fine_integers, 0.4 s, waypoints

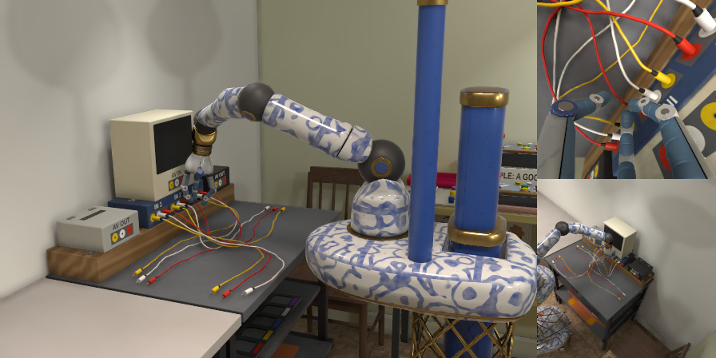R 673 -151 115, 22 0 -98, 98 0 22, 22, tips 0 -34 147, 10 6 146, -10 6 146. Base. Camera -211 1329 608, 38 -89 -25, -92 -39 -2
67344,-15136,11514,21059,21028,2351,2222,0,-3425,14680,994,557,14622,-995,612,14645,0,0,0

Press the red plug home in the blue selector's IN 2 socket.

67602,-15064,10502,21046,21008,2370,2290,0,-3400,14620,1029,564,14637,-1095,595,14732,5,-1,1
